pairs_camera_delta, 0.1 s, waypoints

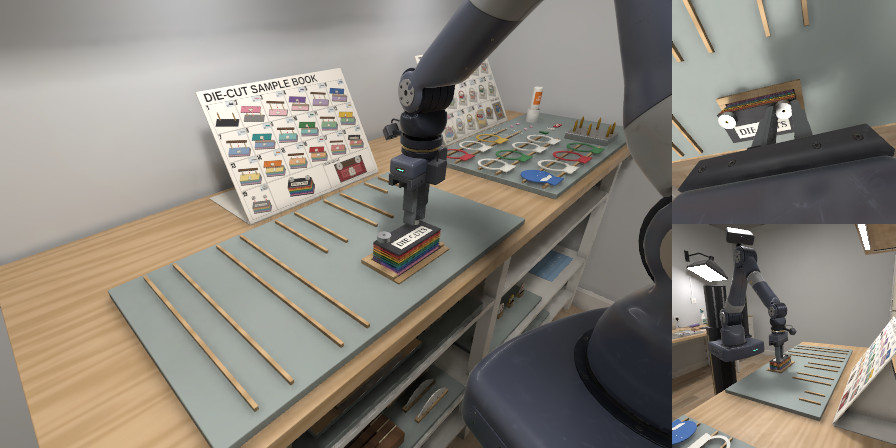R 145 -17 728, 2 87 50, 69 -37 62, 22. Base. Camera 428, -2 -87 -50

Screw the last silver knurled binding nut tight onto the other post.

position x=+0 y=-1 z=+0 rotation rx=+0.7 ry=+24.3 rz=+13.9 grip=-5 | base forward=+0 left=+0 turn_left=+0.0
